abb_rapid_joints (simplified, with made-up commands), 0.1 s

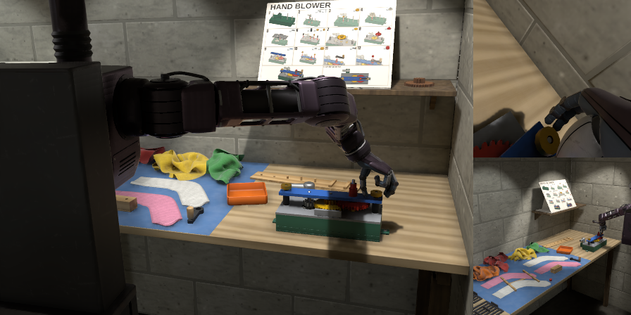R joints 89 65 -117 68 59 -63 99, 494 -550 111, 0 0 -100, 20 -98 0, 41, tips 13 12 104, 20 66 105, 5 66 105, -8 34 53, -18 33 47. Torso joints 706. Base. Camera -730 -497 579, 93 24 -29, 24 -97 -4
MoveAbsJ [89.1,64.7,-117.4,68.0,59.4,-63.2,98.6], v10, fine, tool0;
g_MoveTo 41.2;
Set_thumb [12.6,12.4,104.3];
Set_index [20.4,65.9,105.2];
Set_middle [5.5,66.4,105.1];
Set_ring [-8.0,34.2,52.9];
Set_little [-18.2,33.5,46.6];
Set_torso [705.8];
Set_base [0.0,0.0,0.0];

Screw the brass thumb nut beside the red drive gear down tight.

MoveAbsJ [89.2,71.0,-116.7,73.1,56.7,-50.3,81.2], v300, fine, tool0;
g_MoveTo 40.5;
Set_thumb [12.4,13.2,104.3];
Set_index [20.3,66.0,105.2];
Set_middle [5.8,66.4,104.7];
Set_ring [-8.0,34.2,54.4];
Set_little [-18.3,33.7,47.2];
